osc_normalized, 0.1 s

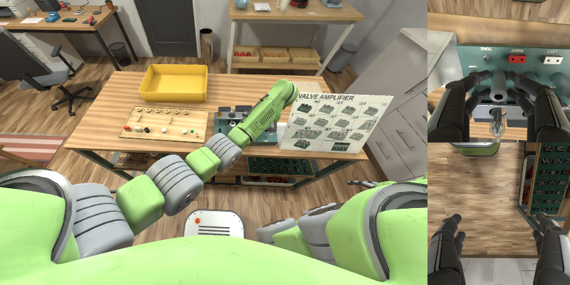R 217 -594 868, 0 0 -100, 100 3 0, 126, tips 18 -74 147, 18 74 147, -18 74 147, -18 -74 147. L 560 -229 888, 17 -1 -99, -5 100 -2, 28, tips 18 22 147, 18 -22 147, -18 -22 146, -18 23 146. Base. Camera 101 -1 1478, 52 2 -86, 4 -100 0

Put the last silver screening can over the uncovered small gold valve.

[0.000, 0.000, 0.000, 0.000, 0.000, 0.000, -1.00, 0.000, 0.000, 0.000, 0.000, 0.000, 0.000, 0.000, 0.000, 0.000, 0.000, 0.000, 0.000, 0.000, 0.000, 0.000, 0.000, 0.000, 0.000, 0.50, 0.000, 0.018, 0.000, 0.000, -0.019, 0.003, 0.000, -0.021, 0.008, 0.000, 0.025, 0.006, 0.000, 0.000, 0.000]
